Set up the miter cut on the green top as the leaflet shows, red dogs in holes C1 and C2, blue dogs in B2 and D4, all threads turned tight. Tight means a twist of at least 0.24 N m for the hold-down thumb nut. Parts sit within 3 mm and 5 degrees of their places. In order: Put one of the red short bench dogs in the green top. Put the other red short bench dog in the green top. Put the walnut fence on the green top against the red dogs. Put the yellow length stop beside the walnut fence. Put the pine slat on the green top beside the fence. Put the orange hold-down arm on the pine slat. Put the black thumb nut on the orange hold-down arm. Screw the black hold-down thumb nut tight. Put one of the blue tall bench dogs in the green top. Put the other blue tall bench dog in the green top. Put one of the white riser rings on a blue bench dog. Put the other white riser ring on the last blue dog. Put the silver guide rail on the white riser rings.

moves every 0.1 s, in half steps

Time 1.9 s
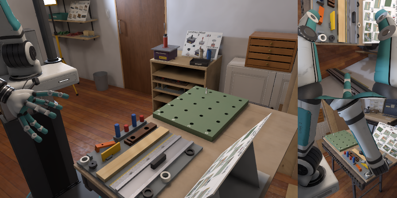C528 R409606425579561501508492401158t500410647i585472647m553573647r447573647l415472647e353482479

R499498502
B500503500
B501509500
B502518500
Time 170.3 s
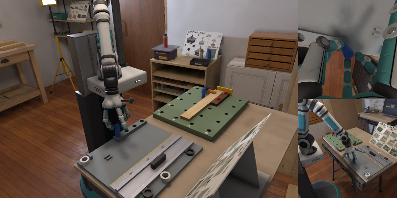C528 R458647469506595468402500482035t500474647i611464631m516521646r485521646l392465633e441513557

Rt500506500m497497501r502496501
Rm497497500r502496500
Rt500506500m496495500r503495500l497499497
Rt500506500m496495500r504495500
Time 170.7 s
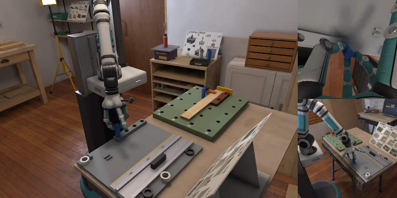C528 R458647469506595468402500482024t500481647i611464630m512517647r488517647l389464631e441513557

Rt500506500r504495500
Rt500501499m499499499r504495499
Rt500503498m498497498r502498498
Rt500514492i499500500m492489493r507491493l500500499
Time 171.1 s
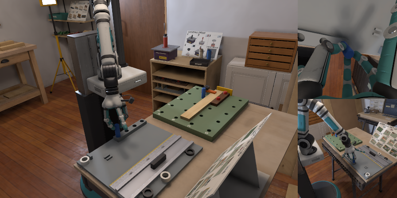C528 R458647469506595468402500482020t500482647i612464630m511516647r490514648l389464631e441513557

Rt500524485i497501503m487482488r511484488l503501502
Rt500523486i494502505l506502505
Ri494502505m489483489l506502504
R500496500t500521487i494502505l504501503
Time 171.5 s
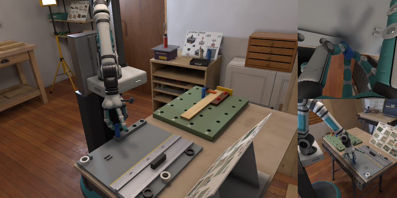C528 R458647469506595468402500482017t500485646i605466636m510515647r490513646l399467639e441513557

R500490500i494502505l502500501
R498482499
R497476500
R499472502l498499498
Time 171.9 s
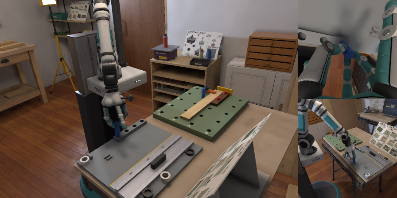C528 R458643469506595468402500482017t500485646i600467640m510515647r490513646l404468642e440512559

R500472500t500523485m488480487r512483488l497499498
R498480499t500526482m486478484r514481485
R497490500t500528479m485477482r515479483
Rt500528480
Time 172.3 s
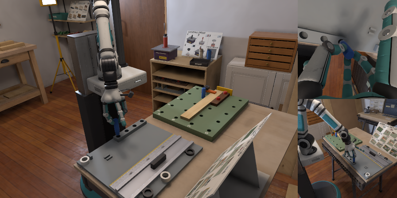C528 R458640469506595468402500482017t500485646i600467640m510515647r491513646l403468642e440512563

Rr514479484
R500500500
R506492499
R514478501498498499500
R535474505498494499500
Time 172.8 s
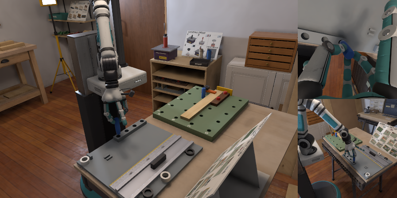C528 R459639469506595468402500482017t500485646i600467640m510515647r491513646l403468642e440512564

R559484506497490498500
R585494506494486498500
R605496507489482494500
R616496508485480490500
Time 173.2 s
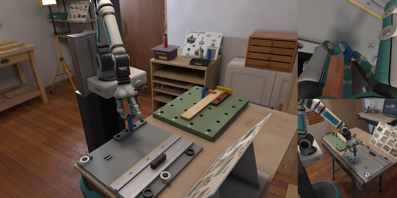C528 R477636470511593464404501472017t500485646i600467640m510515647r491513646l403468642e441512565

R619496511483476486500
R624496512484472485500
R624496512486472486500
R624496514489470488500
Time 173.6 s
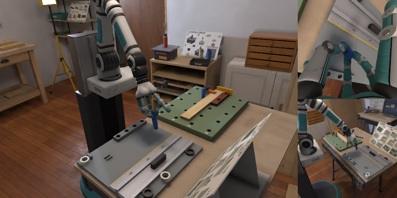C528 R504635472527586457411505454017t500485646i600468640m510515647r491513646l402468642e445512561

R624494517491470493500
R626494521495470496500
R627494524497470500500m486476482
R625494526501472506500
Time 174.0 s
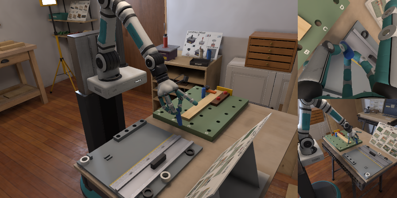C528 R532634476537584461424504435017t500485646i600468640m510515647r491513646l402468642e455514556

R624492530507474511500
R623492531509474515500
R622492533511474519500
R618494532512478520500
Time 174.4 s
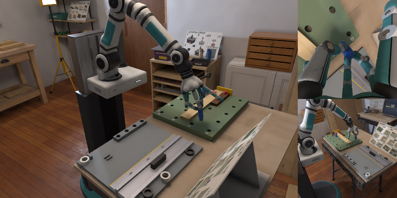C528 R559633483533590473438499422017t500485646i600468640m510514647r491513646l402468642e469520550

R610494532511480519500
R593502528507484513500
R569518522505488507500
R543528514502492501500
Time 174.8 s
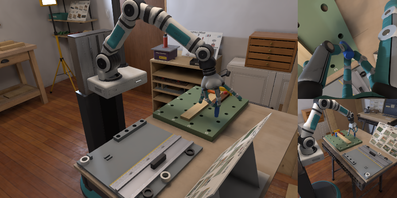C528 R580635490525595482448498415016t500485646i600468640m510514647r491513646l402468642e485530546

R519530505500496500500
R504522501
hold
R496498502500498497500
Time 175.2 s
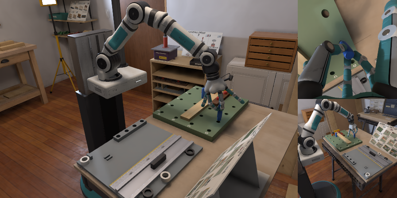C528 R583641491525595483449498414016t500485646i600468640m510514647r491513646l402468642e488533545

hold
hold
R495504496
R492510494
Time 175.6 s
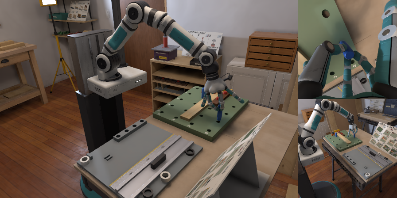C528 R583640491526595483450498414016t500485646i600468640m510514647r491513646l402468642e488532545

R492510497502500501500
R494510501
R497516500
R497520500
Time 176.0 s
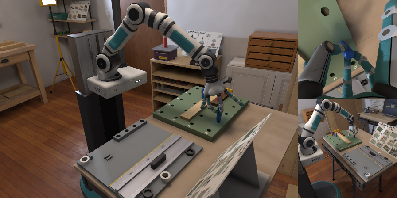C528 R582644490525595483450498413016t500485646i600468640m510514647r491513646l402468642e489534544

R497516500
R497510500
R497504500
hold
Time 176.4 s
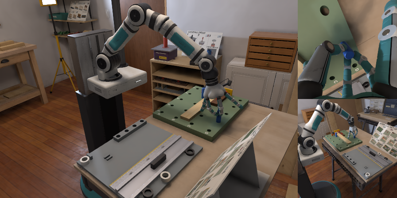C528 R582647490525595483450498414016t500485646i600468640m510514647r491513646l402468642e490535543

hold
hold
hold
R494496501
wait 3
R497498500t500515491m492487492r507489493l499500499
Rt500501500m500499500r500499500l499500500
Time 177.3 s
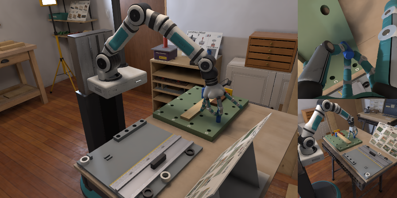C528 R582647490525595483450498414017t500485646i600468640m510514647r491513646l403468642e490534543

Rt500499500m500501500r500501500
Rm500501500r500501500
R497496500t500500499m500500499r500500499
R497492500t500500499m500500499r499500499l501500501
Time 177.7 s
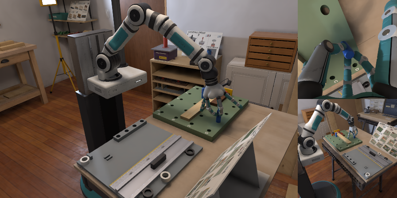C528 R582647490525595483450498414021t500483647i600468640m512516648r490515647l402468641e490534543

R497480500t500495499i501500499m503503499r497503499l500500501
R496464499t500490499i507498495m505507499r494508499l492498495
R495446496t500487500i508498494m507509500r493509501
R491434493500500497500i509497493r494508501l488496490
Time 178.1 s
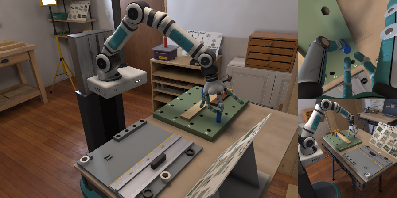C528 R582640490525595483450498413036t500474646i604466637m516522646r485520646l399467639e487532545

R477422477495500491500i507498494r496505501l491497493
R458418459490498487500i505498495l494498495
R439426439482498481500i504499496
R424444419473498476500i504499496l496498496
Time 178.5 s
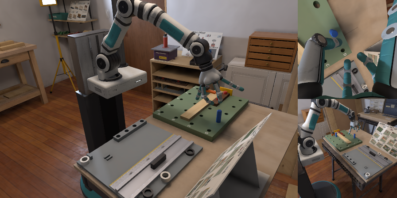C528 R574624481535591476451496413047t500468646i609465633m519526647r482525647l391465633e475524548

R414466409467500477500i502499498
R412482405467500481500l497499497
R412492405467502489500i502499498
R412498405471504498500i504499496
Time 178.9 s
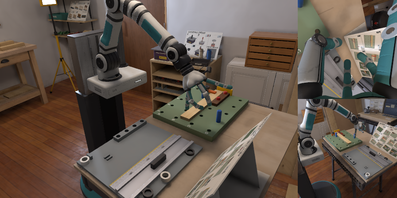C528 R556619460547577456449483416047t500468646i609465633m519526647r482525647l388463630e463519548

R414500403479502507500
R412500402486502512500
R410500401492504517500
R412502402498504522500
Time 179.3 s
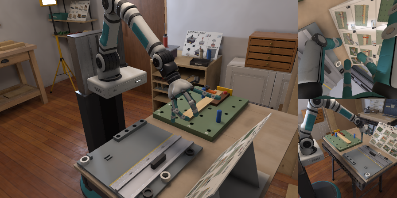C528 R538619439540574447450469419047t500468646i609465632m519526647r482525647l387463629e460520542

R413510400513502528500
R418518401528500532500
R430526414535500530500
R444532432537500527500
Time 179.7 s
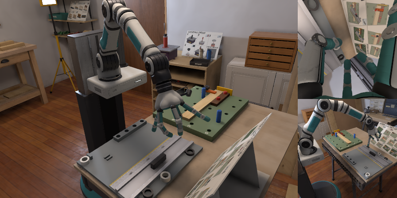C528 R520623418523589461457474414047t500468646i610465632m519526647r482525647l387463629e462529526

R452538444537498524500
R461550453535498520500
R467560458532498518500
R472564468528498517500
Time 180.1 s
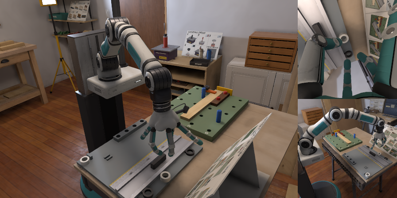C528 R511635408508599487461491408047t500468646i610465632m519526647r482525647l387463629e466548507

R482568481520500513500
R492564491512500507500
R497548498
R497530500
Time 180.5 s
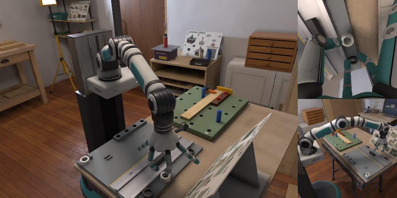C528 R508648405501600498462499408047t500468646i610465632m519526647r482525647l387463629e469564498

hold
hold
hold
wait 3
R500498503
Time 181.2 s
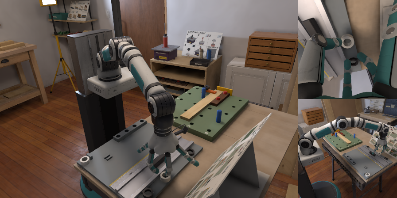C528 R508650405501600498462499408047t500468646i610465632m519526647r482525647l387463629e469564498

hold
R499498504
hold
hold
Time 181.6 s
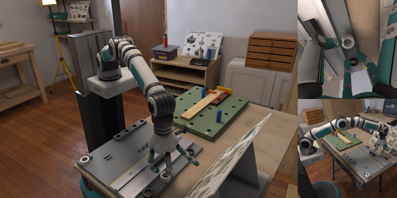C528 R509650405501600498462498408047t500468646i610465632m519526647r482525647l387463629e469564498

R500514503
R502532501
R502540501
R499538502500498500500
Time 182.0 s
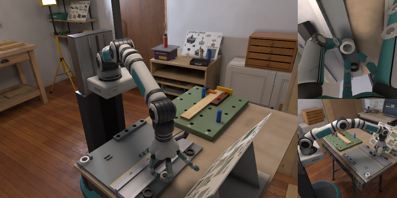C528 R509657405501600498462499408047t500468646i610465632m519526647r482525647l387463629e470566497

R498532503
R499524502
R499510502
hold
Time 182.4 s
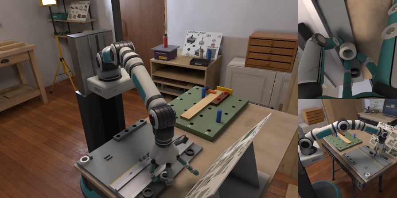C528 R509661405501600498463499407047t500468646i610465632m519526647r482525647l387463629e470569496

hold
hold
Rt500509500i505498495m495493500r505493500l499500498
hold
Ri505498495m495493500l500500499
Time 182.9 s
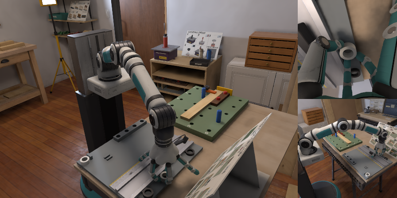C528 R509661405501600498463499407037t500475647i611464631m516522647r484521647l388464629e470569496

Ri505498495l501500500
Rt500505500i505498495m495493498r503496499
Rt500507499i505498495m493491496r504495498
Rt500509498i503499497m492489495r505493498
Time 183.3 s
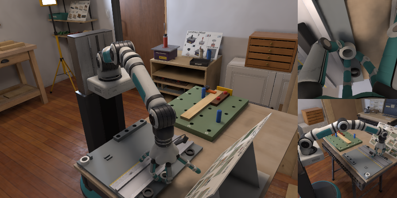C528 R509661405501600498463499407033t500476648i616462626m515520648r486519647l390464630e470569496

Rt500510496m491488494r506492497
Rt500512494i499500500m491487493r507492496
Rt500513493i499500500r508492495
hold
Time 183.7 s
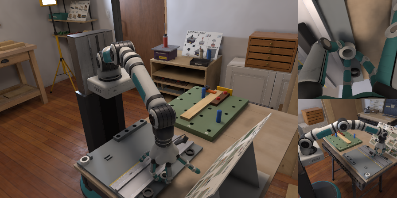C528 R509661405501600498463499407032t500476648i614463628m514520648r486519648l390464631e470569496

hold
R499496502
R499490502
R499484502
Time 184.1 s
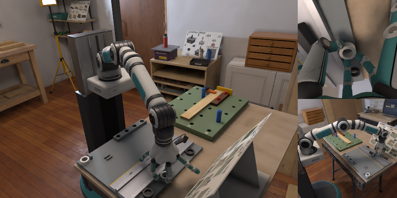C528 R509661405501600498463499407032t500476648i613463629m515520648r486519648l390464631e470568496

R499480502
R499478502
R499480502
R500488503
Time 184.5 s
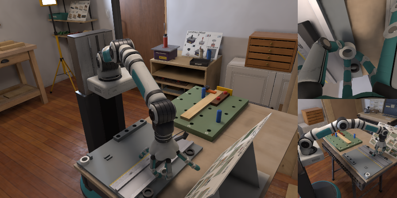C528 R509656405501600498463499407032t500476648i613463629m515520648r486519648l390464631e470567497

hold
R499498502
hold
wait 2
R501478506499502502500
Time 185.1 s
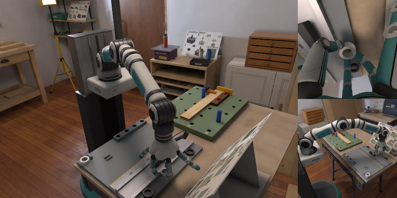C528 R509656405501600498462499407032t500476648i613463629m515520648r487519648l390464631e470567497

R503458510496502499500
R510442526489504494500
R518440545483506492500
R524450560479506488500
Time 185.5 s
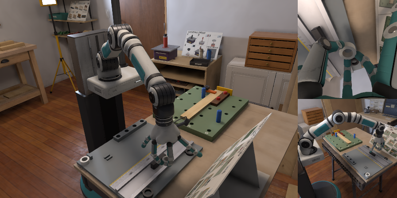C528 R512645411505599488459491409032t500476648i613463629m515520648r487519648l390464631e468552505

R526466567477504487500
R525476568477504484500
R531482576473506479500
R536488587472508475500
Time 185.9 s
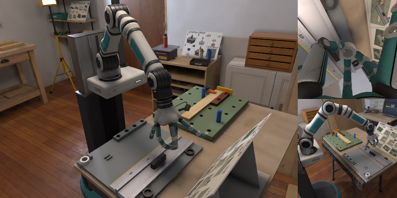C528 R519640427518593469453480414032t500476648i613463629m515519648r487519648l390464631e465533522

R537490598471508472500
R542492608477508471500
R548492617487508472500
R552492621500508474500
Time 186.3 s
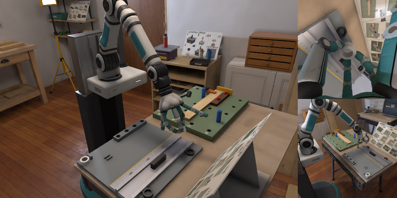C528 R530638450534582454443479421032t500476648i613463629m515519648r487519648l390464631e462521539

R552490618511508480500
R553490616517506485500
R555490618518506487500
R553490619518508487500
